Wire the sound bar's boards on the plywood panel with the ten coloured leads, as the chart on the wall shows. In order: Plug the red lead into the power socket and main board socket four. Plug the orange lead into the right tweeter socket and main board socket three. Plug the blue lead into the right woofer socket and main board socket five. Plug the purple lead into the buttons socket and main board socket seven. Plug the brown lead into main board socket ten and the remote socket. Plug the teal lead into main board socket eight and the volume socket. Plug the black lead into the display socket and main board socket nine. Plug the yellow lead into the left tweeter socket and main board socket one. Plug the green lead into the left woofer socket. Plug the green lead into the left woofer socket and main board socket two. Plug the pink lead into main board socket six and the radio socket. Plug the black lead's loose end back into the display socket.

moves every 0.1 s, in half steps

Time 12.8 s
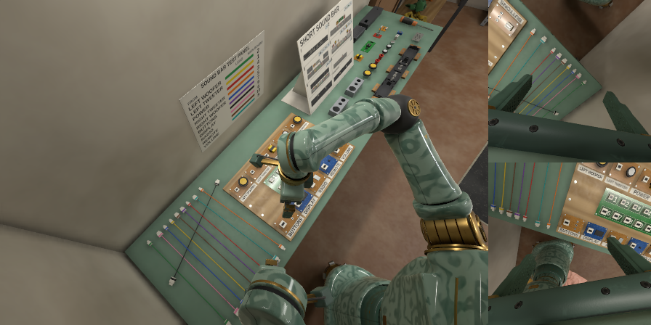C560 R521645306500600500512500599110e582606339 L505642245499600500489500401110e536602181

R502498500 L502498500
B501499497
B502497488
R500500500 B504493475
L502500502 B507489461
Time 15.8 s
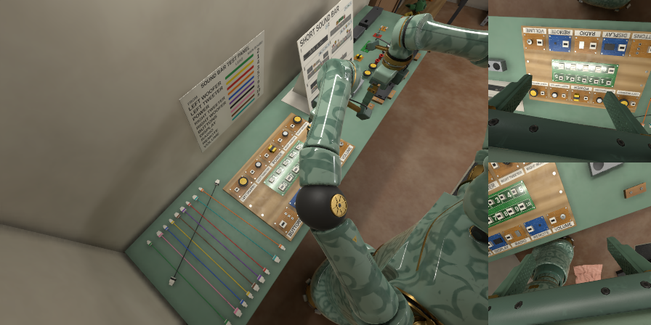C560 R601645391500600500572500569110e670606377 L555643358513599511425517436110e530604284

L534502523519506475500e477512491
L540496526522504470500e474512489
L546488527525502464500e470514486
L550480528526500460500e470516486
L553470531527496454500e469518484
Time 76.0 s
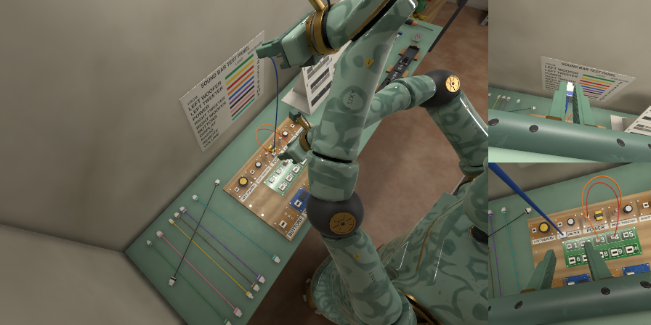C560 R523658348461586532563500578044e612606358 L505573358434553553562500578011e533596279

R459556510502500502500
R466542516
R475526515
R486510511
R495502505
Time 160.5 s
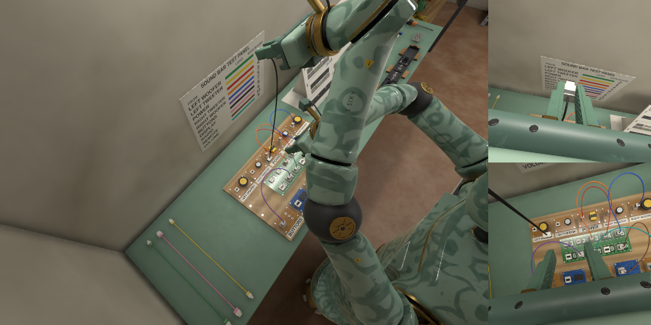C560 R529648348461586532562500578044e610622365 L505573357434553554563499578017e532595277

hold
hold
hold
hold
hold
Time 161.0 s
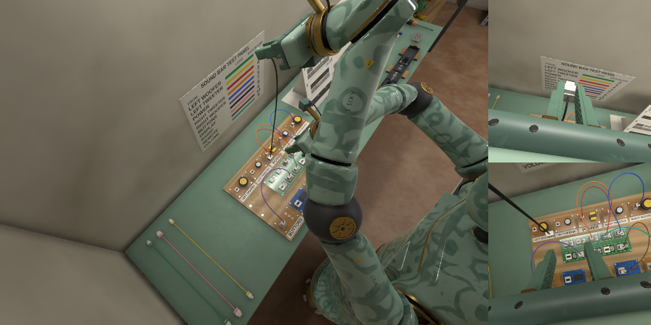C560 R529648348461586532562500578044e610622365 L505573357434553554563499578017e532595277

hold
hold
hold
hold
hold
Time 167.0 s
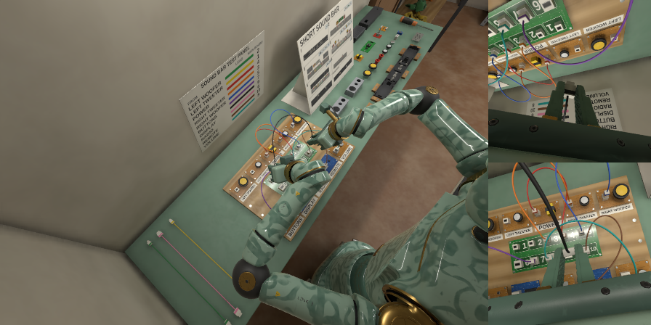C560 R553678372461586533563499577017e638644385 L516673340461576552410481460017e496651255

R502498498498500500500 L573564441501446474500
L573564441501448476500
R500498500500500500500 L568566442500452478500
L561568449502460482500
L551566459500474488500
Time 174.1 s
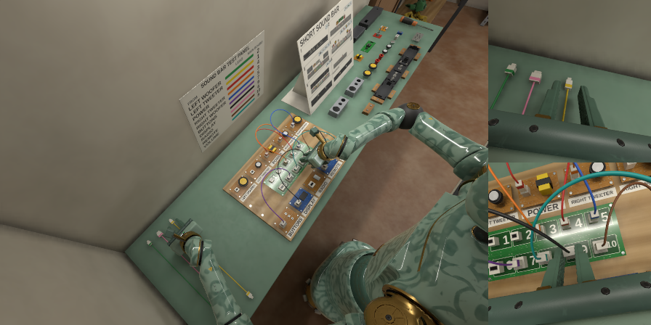C560 R549704368461586533563499577017e635660382 L420707301434553553563500578028e499674213

R500504500 L495504503500500500490
R502508500498500498500 L490508508
R502512500 L485514515
R500514500 L482518517
R500516500 L483520513
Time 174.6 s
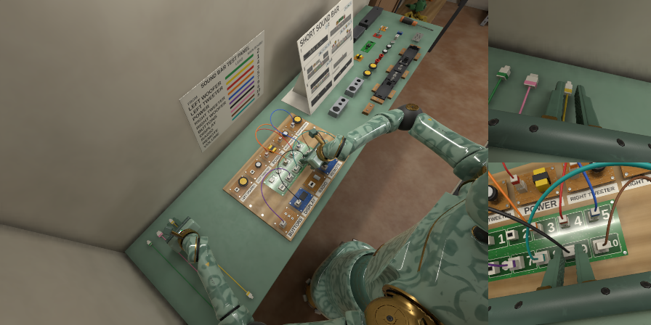C560 R550707368462587532563499577017e635662382 L416711305434553553563500578018e498676218

R500518500 L488518508
R498524502 L493514507
R498528502 L493512507
hold
R498518502 L497506504500500500482
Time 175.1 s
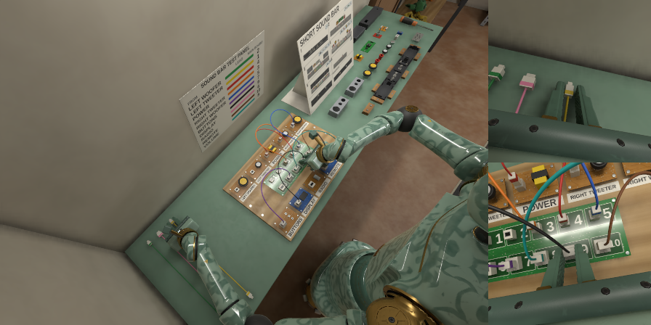C560 R549709368461586533563499577017e635663381 L415714306434553553563500578018e499677223

R500508500
R502502500
hold
hold
R500500500
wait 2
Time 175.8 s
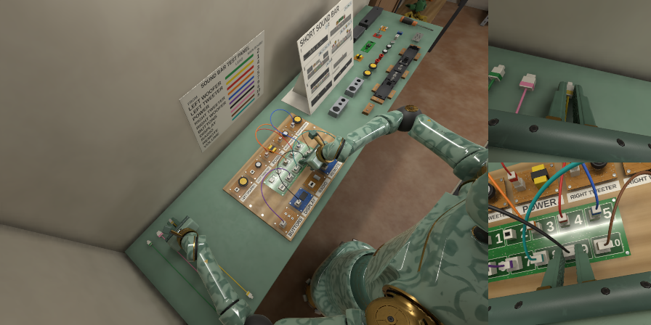C560 R549709368462587532563499577017e635663382 L414714306434553553563500578011e498677222

R500500500500500500515
hold
hold
hold
R503494496 L500496500
R507484493 L502488498
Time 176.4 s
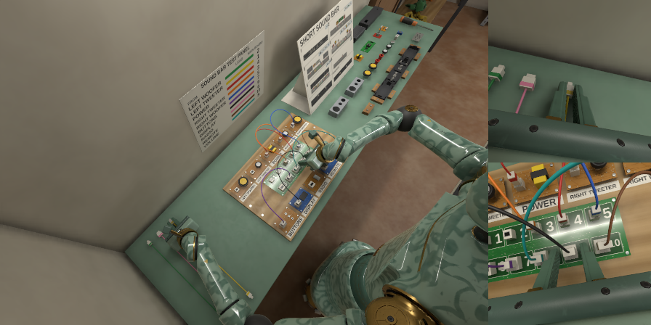C560 R550708368462587532563499577032e635663382 L414714306434553553563500578011e498677222

R514468489 L505466497
R521448486 L510440492
R522426484 L517414487
R520408483 L524394482
R515396487 L527380479
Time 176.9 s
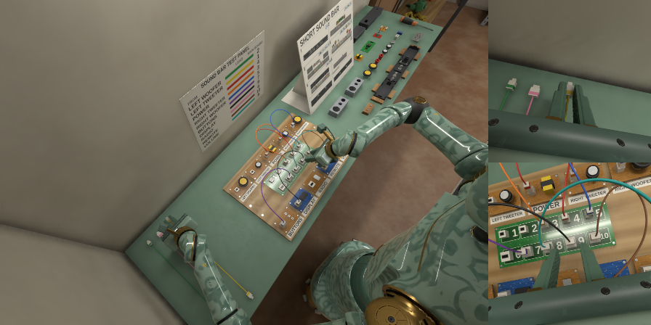C560 R554693364462587532563499577032e636653384 L418697303433552553562500578011e497670215

R510390492 L527374479
R505390497 L524370480
R500390498 L522368482
R491396492e484432487 L522366484
R476410485 L521364486
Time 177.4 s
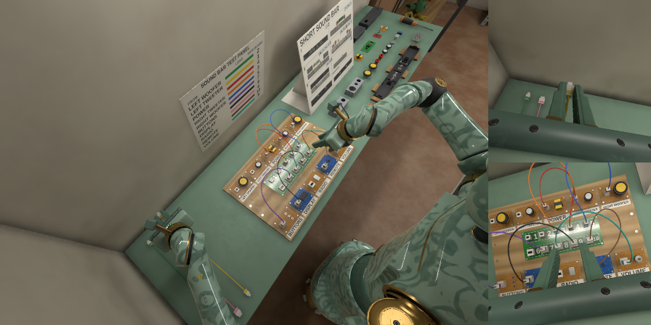C560 R554665363462587532563499577032e635633383 L424663298434553553563500578011e495658210

R456432473500500500512 L522366484
R434450461 L524366482
R422462452 L524376480
R416466449500498502500 L524392480
R427472455e430490450 L522422482
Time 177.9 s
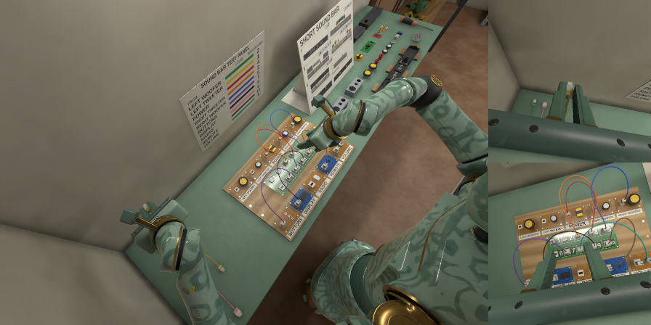C560 R537651353462587532563499578044e618622372 L430631293434553553563500578011e493647214

R444478464 L522450484
R463486479 L521472486
R483492491 L520480483
R496496497 L520482483
L522482484
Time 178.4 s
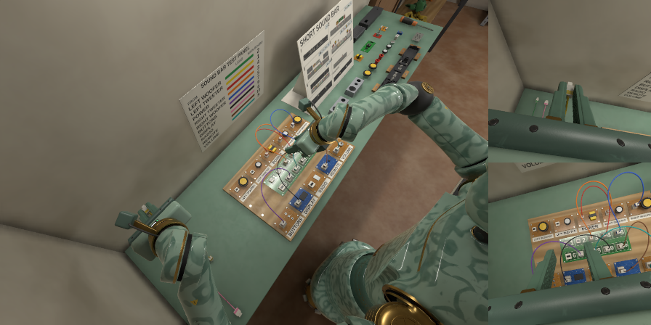C560 R529648348461587532563500578044e610621365 L435622289433552553563500578011e493644212

L519482485
L520482483
L519472487
R502500498 L518454493
L521432506
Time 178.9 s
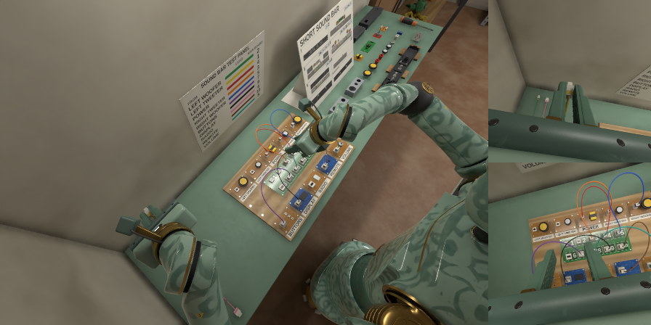C560 R529648348461587532563500578044e610621365 L440615286434553553563500578011e493641212

L528410524
L537394540
L547390550500500500500
L552392555
L556394558
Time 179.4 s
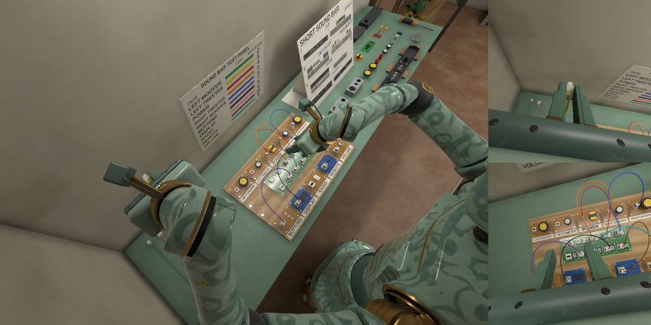C560 R529648348461587532563500578044e610621365 L450590296434553553563500578011e494623232

L566410570
L578434582
L589460597
L596480604
L601492609
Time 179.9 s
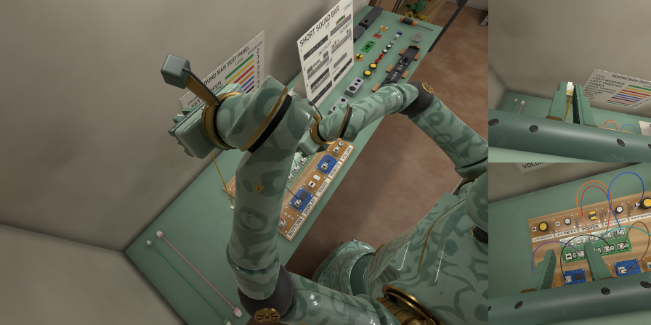C560 R529648348461587532563500578044e610621365 L471574319434553553563500578011e504607252

L603496610500500500500
L594496602
L579494585
L568494570
L557494560
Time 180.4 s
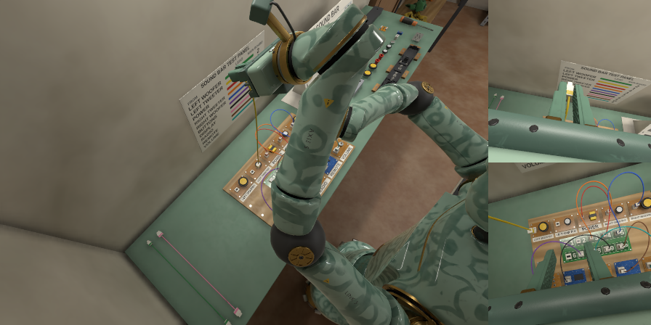C560 R529648348461587532563500578044e610621365 L493573344434553553562500578011e519600270

L554496556
L549496552
L541494543
L531496530
L517498516
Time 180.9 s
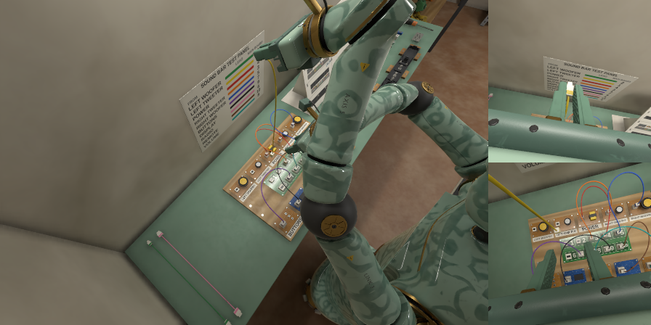C560 R529648348461587532563500578044e610621365 L504573356434553553562500578011e532597279

L507498505
hold
hold
hold
hold
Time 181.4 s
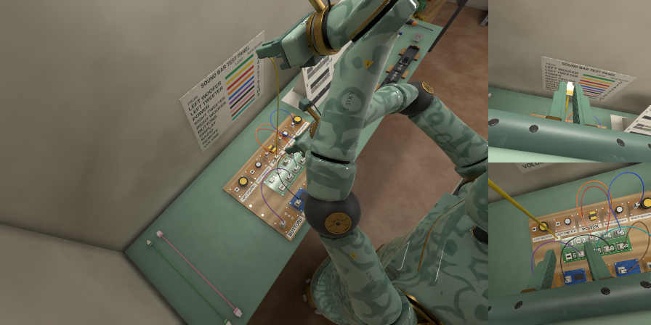C560 R529648348461587532563500578044e610621365 L505573357434553553563500578011e533597280

hold
hold
hold
hold
hold
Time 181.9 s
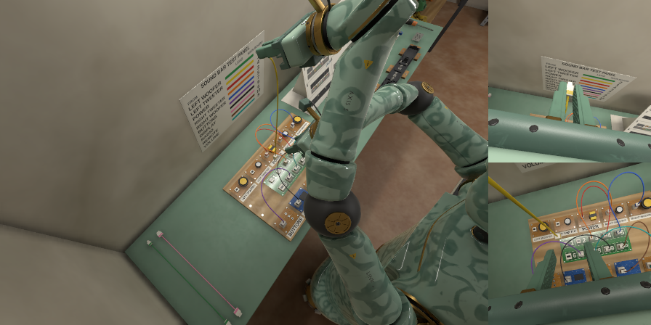C560 R529648348461587532563500578044e610621365 L505573357434553553563500578011e532597280

hold
hold
hold
hold
hold
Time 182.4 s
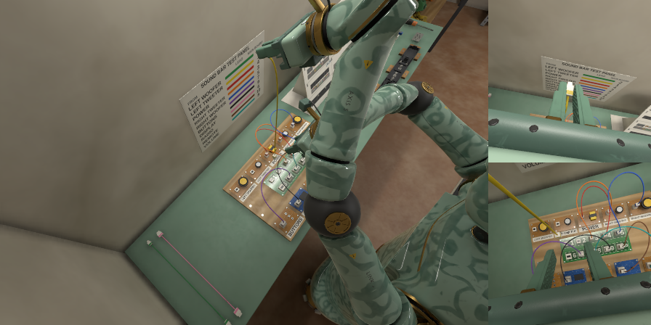C560 R529648348461587532563500578044e610621365 L505573357434553553563500578011e532597280

hold
hold
hold
hold
hold
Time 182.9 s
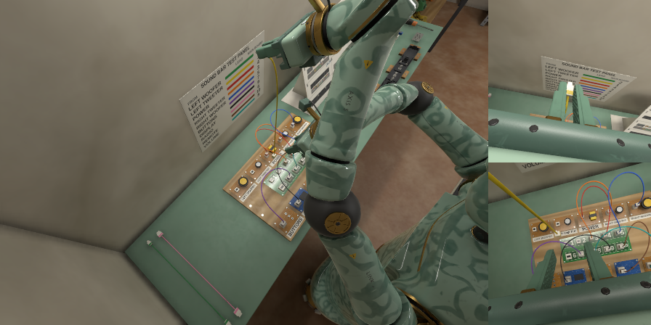C560 R529648348461587532563500578044e610621365 L505573357434553553563500578011e532597280

hold
hold
hold
R492510498
R484524497
R470544496
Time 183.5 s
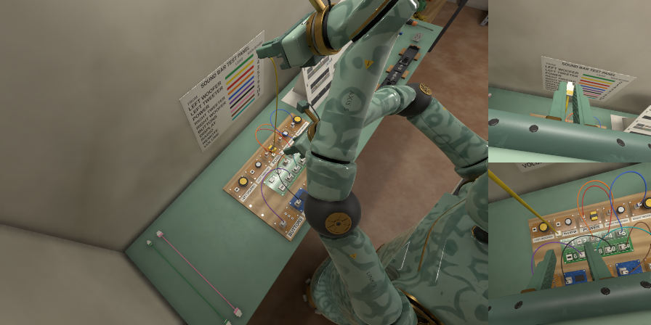C560 R527650348461587532563500578044e609623365 L505573357434553553563500578011e532597280

R460560494502500502500
R457562500
R460556506
R467540514
R475526515
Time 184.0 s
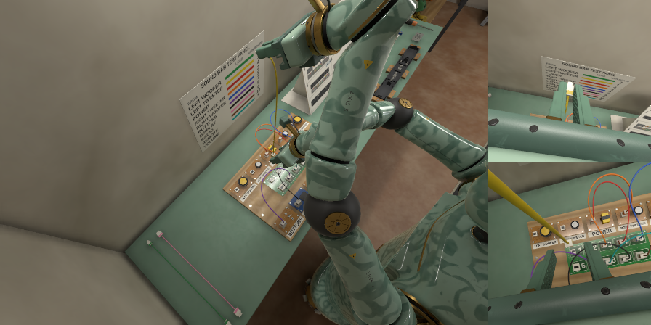C560 R517665349461586532563500578044e602633361 L505573357434553553563500578011e533597280

R486512511
R493504505
hold
hold
R502498500500500502460
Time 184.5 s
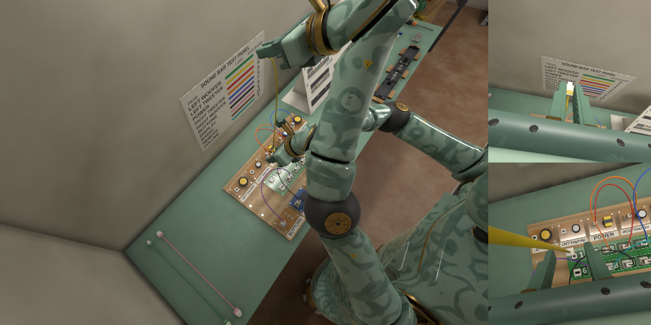C560 R515667350460586532563500578044e601635361 L505573357434553553563500578011e532597280

R502498500500500502460
R500500500500500500471
R500500498
hold
hold
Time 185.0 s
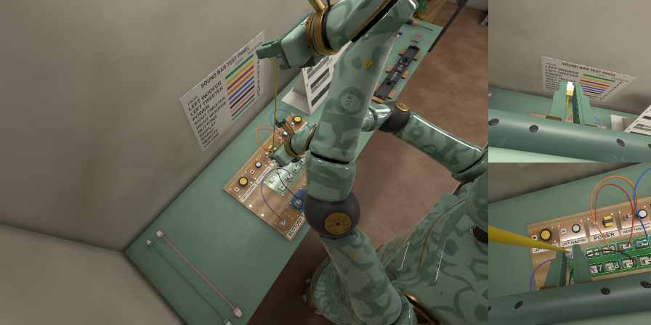C560 R515667351460586532563500578011e601635361 L505573357434553553563500578011e532597280

hold
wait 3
L500512500507490495500
R502498500 L496530501515478487500
R507500505 L487556506525462474500
R514502513 L482578507536448462500
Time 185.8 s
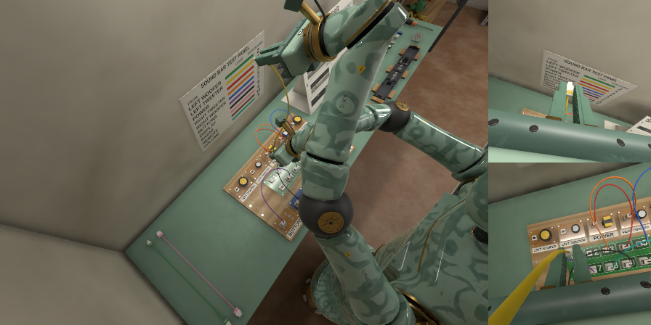C560 R515667351460586532563500578011e602635361 L504579358431554549549486586011e530600281

R524504523 L482592507541438455500e481534515
R530506532 L480598506544434454500e482534511
R532506533 L480600506546432454500
R532508533 L480600508546432452500
R534508535 L478600506546432452500
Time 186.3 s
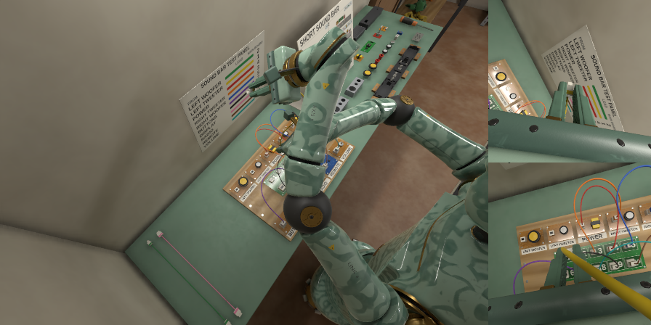C560 R522669359460586532563500578011e609637369 L498605360433566533483443580011e525610284

R534508535498500498500 L480598506546432452500
R534506533 L485600503545432456500
R534506533 L490604498547430458500
R534508535 L498610491549426461500
R534508535500502498500 L505614487548424463500
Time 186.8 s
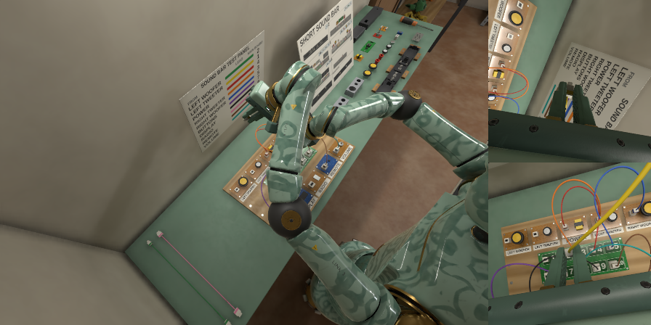C560 R531671368461586531563500578011e619639376 L494632361443578525424438521011e516622283

R534508535 L507614485548424465500
R534508533 L507612483548424465500
R534508533 L507612483546424464500
R532510533 L507614483545426466500
R527518528e526522511 L507612485543432470500
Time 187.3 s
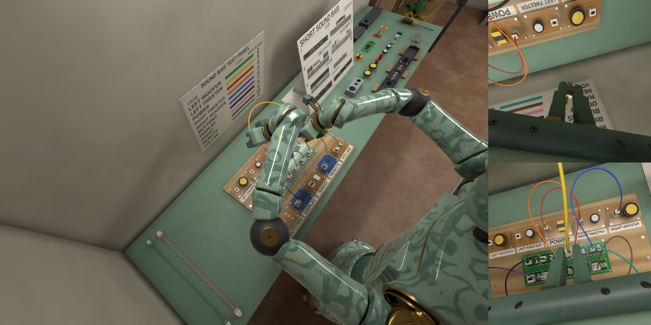C560 R540674378461587532563500577011e628642381 L496663357452584525422472444011e506636275

R519522520 L507610487538444473500
R511518508 L504610491531464479500
R504512503 L501606494521486488500
R500506498498500500500 L501596496511498494500
L500580498506502499500
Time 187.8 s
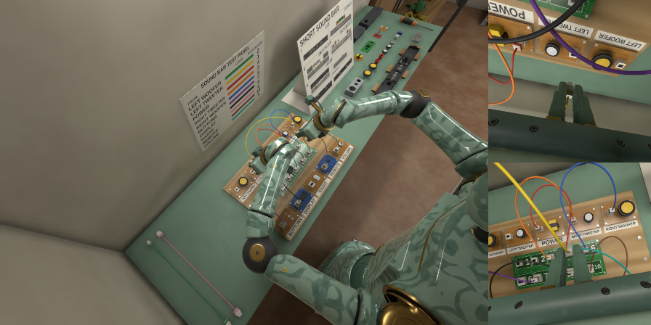C560 R542678380462587531563500577011e631646382 L496691355458585533438500421011e502653268

L500560498
L500542498
L500526498
L502514500
hold
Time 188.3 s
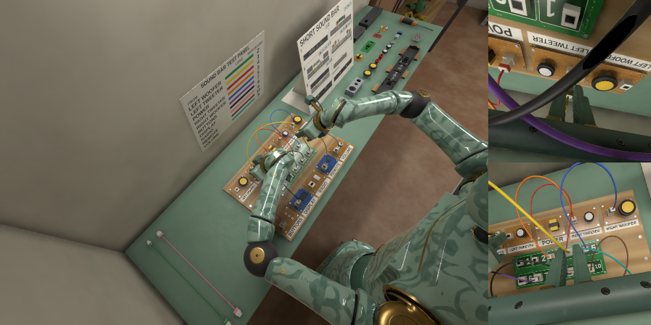C560 R542678380462587531563500577011e631646382 L496702355458584534438500422011e502659266

hold
L500498498
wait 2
L502502498
L502508498
L502514500
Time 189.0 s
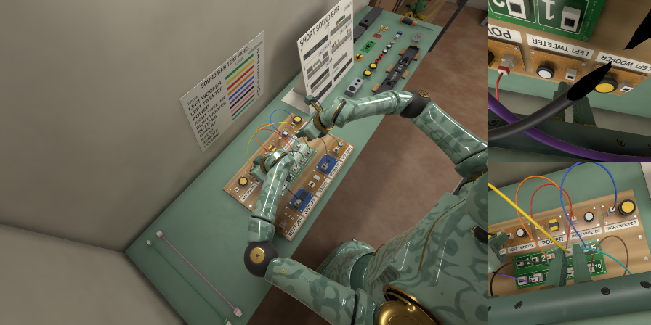C560 R542678380462587531563500577011e631646382 L496703355458584534438500422011e502660266

L500516500
L500516500
L500516498
L498520500
L498526500
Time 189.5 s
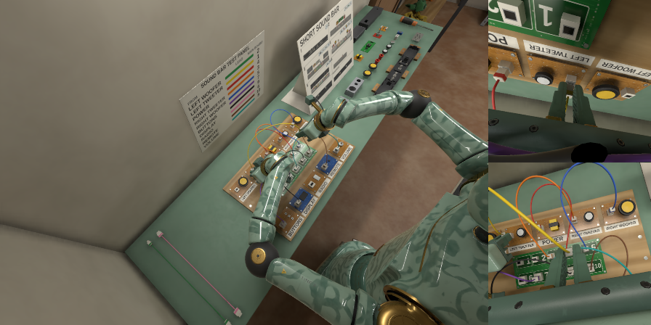C560 R543678380462587531563500577011e631646382 L497706355458584535438501422011e503662266

hold
L498516500
L498506500
L500500498
L500498498
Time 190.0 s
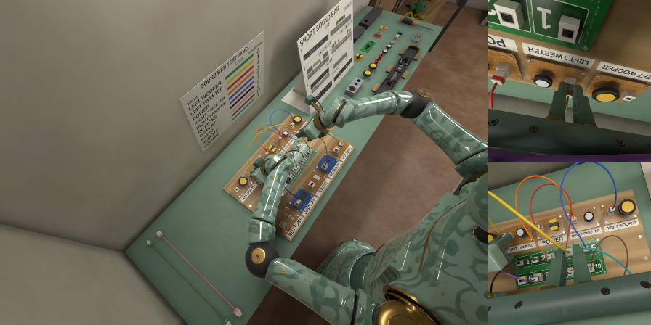C560 R542678380462587531563500577011e631646382 L497707355458584534437500422011e503662266

hold
hold
L500498498498500500515
hold
hold
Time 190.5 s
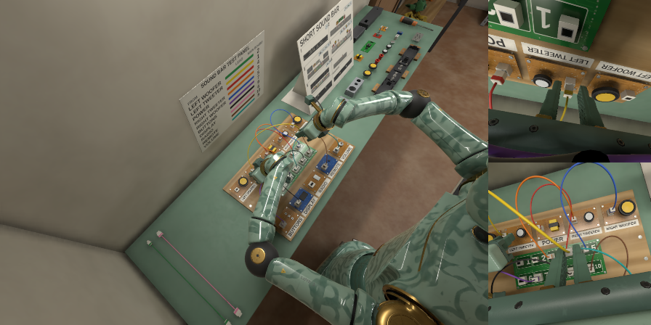C560 R542678380462587531563500577011e631646382 L496707355458585534437500422026e503662266

hold
L504494499
L507486493
L514466489
L522444482e489466494
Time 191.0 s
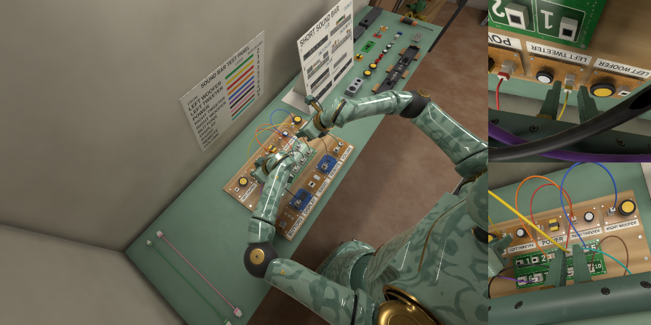C560 R542678380462587531563500577011e631646382 L499703354458585534437500422026e502661266

L522426480
L516414483498504502500
R500500498 L496416479493518505503
R501500494 L473428470486540511500
R497498475 L449448457478562518500
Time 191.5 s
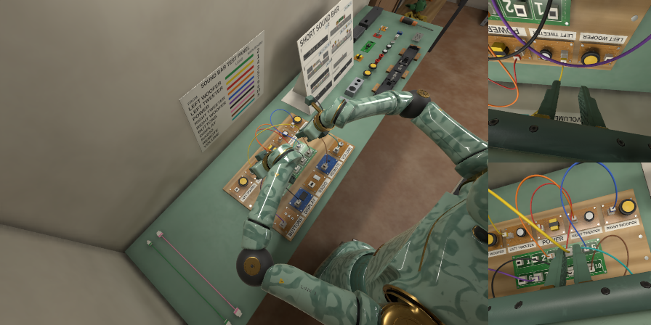C560 R542678379462587531563500577011e631646382 L497683347460584536423491436029e498650261

R492496447 L430462450473582523500
R487494420 L421474446468592526500
R486494397 L417476443466596528500
R484492387 L419476443468594528500
R484494383 L417476443468594528500
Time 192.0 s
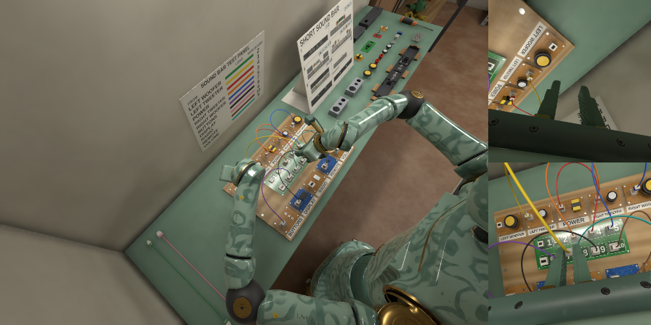C560 R539677356462587531563500577011e621641378 L477676333471587540409462518029e492649243

R485498389500500498500 L419478443468594528500
R486508406 L421480446468590528500
R489526433 L419492443469582533500
R493548464e476534485 L412508440472574539500
R492562488 L406526437475564546500
